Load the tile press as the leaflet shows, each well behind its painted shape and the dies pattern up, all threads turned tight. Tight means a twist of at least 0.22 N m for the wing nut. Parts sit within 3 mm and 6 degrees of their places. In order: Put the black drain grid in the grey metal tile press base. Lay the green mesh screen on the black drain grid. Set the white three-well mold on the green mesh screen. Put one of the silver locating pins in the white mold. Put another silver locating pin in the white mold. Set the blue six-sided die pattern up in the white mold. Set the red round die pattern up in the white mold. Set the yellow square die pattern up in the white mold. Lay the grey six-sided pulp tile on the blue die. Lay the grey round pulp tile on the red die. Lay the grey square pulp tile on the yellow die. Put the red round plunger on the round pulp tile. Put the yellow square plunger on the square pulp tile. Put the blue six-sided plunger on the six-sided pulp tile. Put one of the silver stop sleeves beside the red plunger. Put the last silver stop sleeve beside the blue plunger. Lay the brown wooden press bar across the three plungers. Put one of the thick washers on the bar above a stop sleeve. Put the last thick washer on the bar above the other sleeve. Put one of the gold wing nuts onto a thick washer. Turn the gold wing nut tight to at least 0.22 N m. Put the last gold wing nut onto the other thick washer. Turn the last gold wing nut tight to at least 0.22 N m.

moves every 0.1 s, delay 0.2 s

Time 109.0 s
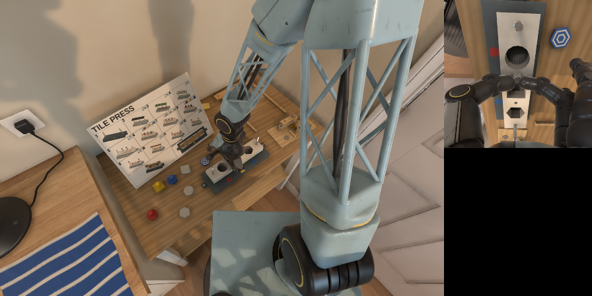C558 R504690353499600502440498580006t500483658i530595676m500512660r470595676e534513324 E501559

Rt500504498m500494497
Rt500501499m500498499
Rt500499500m500501500
hold
Rt500499500m500502500
Rt500498500m500502500
Rt500496500i500507497m500504500r500507497
Ri500518490m500505500r500518490
Rt500498500i500520489r500520489
Ri500518488r500519487
R501498500i500513490r500512491
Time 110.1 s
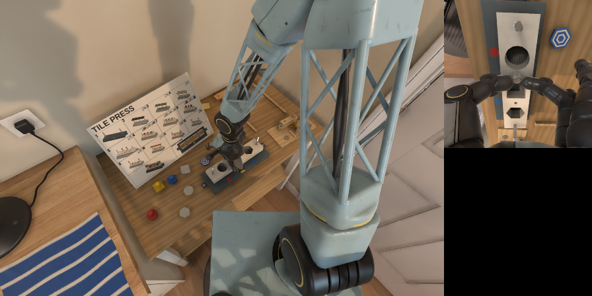C558 R504690353499600502440498580014t500479658i530606671m500517660r470606670e534513324 E501559

R504490502i500509492r500509493
R509481506i500506495r500506495
R521474517500501500500i500504497e521487480
R533474527500502500500e521488480
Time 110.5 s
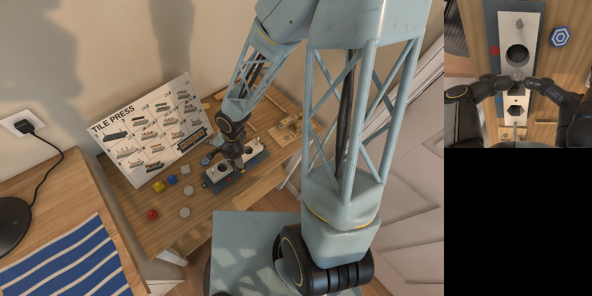C558 R506687354499600502440498580016t500479658i530623658m500519661r470623658e537510321 E501559

R541476534
R545479537500502500500
R547483538500502499500
R548487540500503499500
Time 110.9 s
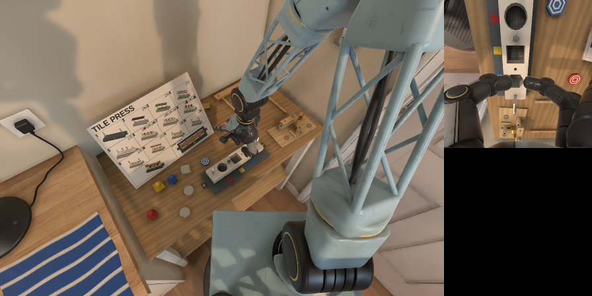C558 R518678365498600502442498581016t500479658i530625657m500519661r470624657e545507315 E501559

R549491540500503499500
R550496541500503500500
R550502541500503500500
R550507541
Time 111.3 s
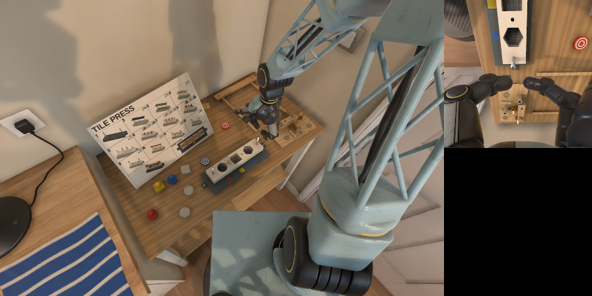C558 R538673381499600502445498583016t500479658i530625657m500519661r470624657e555508316 E501559

R549512540500502499500
R549515539501503499500
R548517540
R548518539501502499500
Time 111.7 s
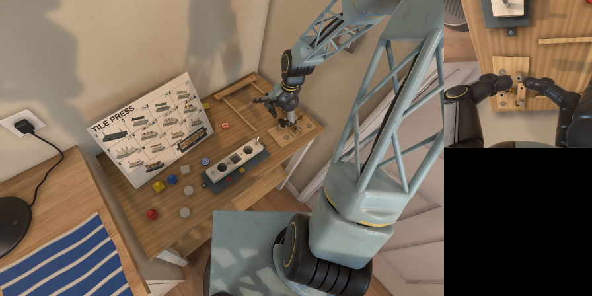C558 R560677400499600501448499585016t500479658i530625657m500519661r470624657e568516329 E501559

R543517534
R536517529501502499500
R524516520
R513516511
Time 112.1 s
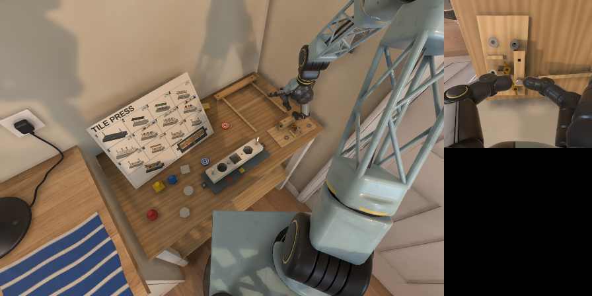C558 R576683413499600501450499586016t500479658i530625657m500519661r470624657e576523337 E501559

R504510504
hold
hold
hold
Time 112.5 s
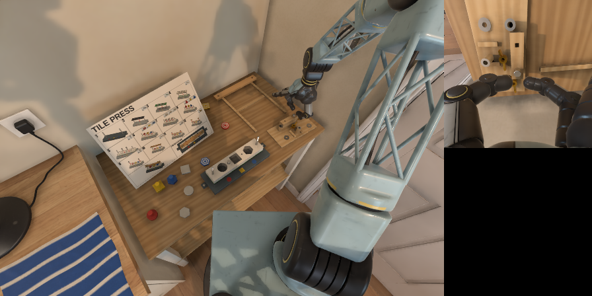C558 R581688418500600502451499587016t500479658i530625657m500519661r470624657e580529343 E501559

hold
R500501500
R500504500
R500506500
R499506500
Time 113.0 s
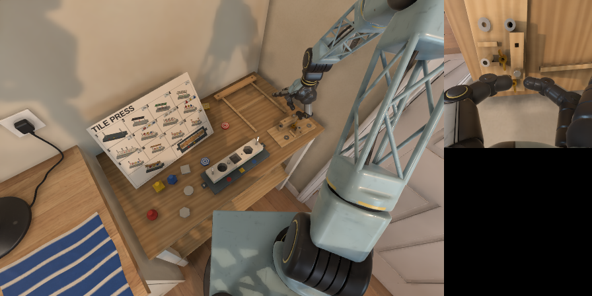C558 R581688418500600502451498587016t500479658i530625657m500519661r470624657e579529343 E501559

R499506500
R500506500
R500506500
R500505500
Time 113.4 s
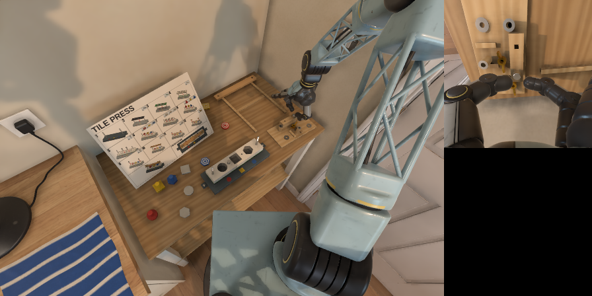C558 R581691418500600502451498587016t500479658i530625657m500519661r470624657e580530345 E501559

R500505500
R500505500
hold
hold
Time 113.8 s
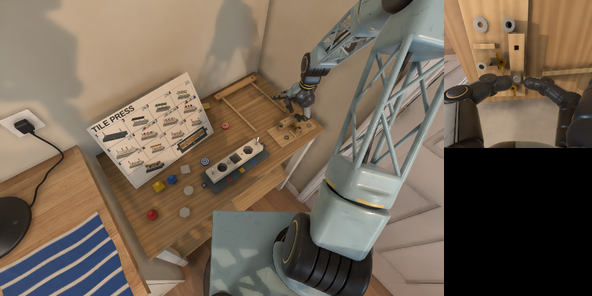C558 R581693418500600502451498587016t500479658i530625657m500519661r470624657e580532346 E501559

hold
Rt500503500m500496500
Rt500505500m500494500
Rt500505500
Rt500504500m500494500
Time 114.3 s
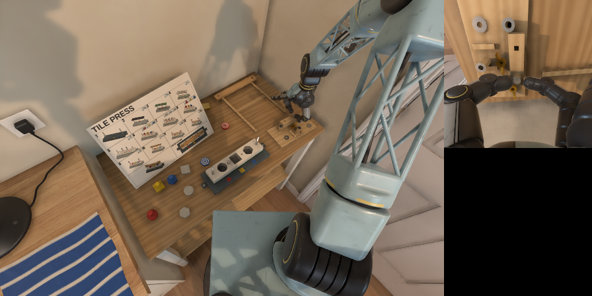C558 R581694418500600502451498587014t500480658i530625657m500517661r470624657e580532346 E501559

Rt500499499m500499499
Rt500501498i500499501m500496497r500498502
Rt500502498i500496504m500495496r500495504
Ri500494505m500496498r500493505
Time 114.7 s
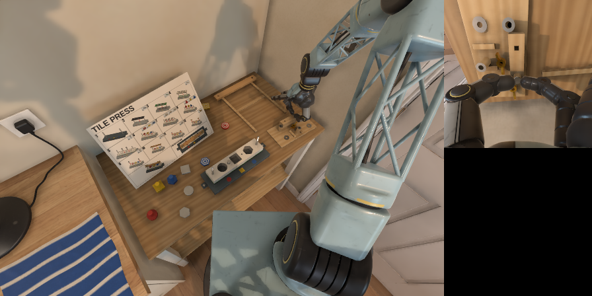C558 R581693418500600502451498587008t500483659i530625657m500514661r470624657e580532346 E501559

R500495500i500493506m500496499r500492506
R500484500t500503499i500494505
R499468499500501500500i500493505m500495498r500496504
R498452498500503500500t500504498i500495504m500494497r500494504
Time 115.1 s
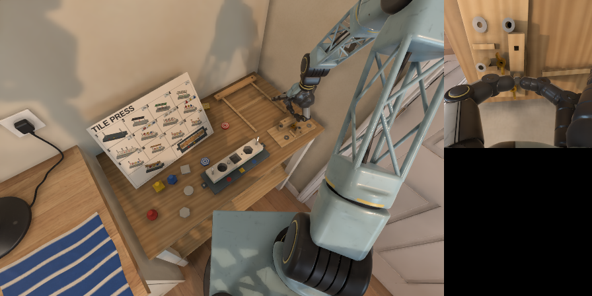C558 R581693418500600502451498587006t500483658i530619662m500512660r470618662e580532346 E501559

R492443493500505500500t500505498i500495504m500493497r500492505
R482442485499507500500i500493504r500492505
R470452475499508500500i500496503r500492505
R458468467499509500500t500505497i500497502m500492496r500492504
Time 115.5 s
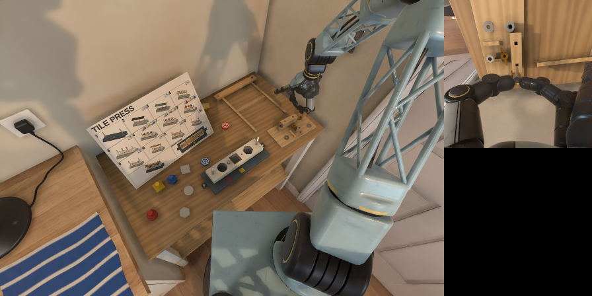C558 R580676417500600502454498589006t500483658i530613667m500512660r470610667e577522336 E501559

R451482460499510500500i500495503r500492504
R448492458499511501500i500498501r500493504
R448497457499512501500i500498501r500495503
R448502457499512500500i500497501r500496503
